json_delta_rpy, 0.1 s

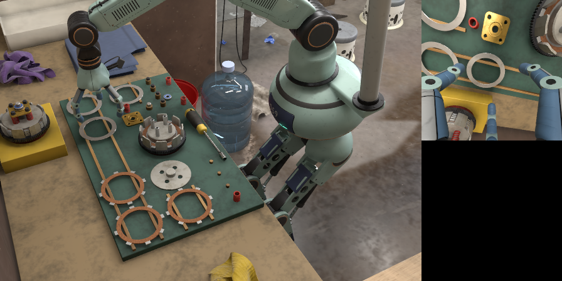R 601 -104 106, -1 1 -100, 27 96 0, 107, tips 0 -61 147, 53 31 147, -54 31 147. Base. Camera 785 989 940, -33 -67 -67, -90 44 0

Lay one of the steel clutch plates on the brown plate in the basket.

{"arm": {"position": {"x": 3.0, "y": -2.3, "z": -10.1}, "rotation": {"roll": 0.0, "pitch": 0.0, "yaw": -0.4}}}
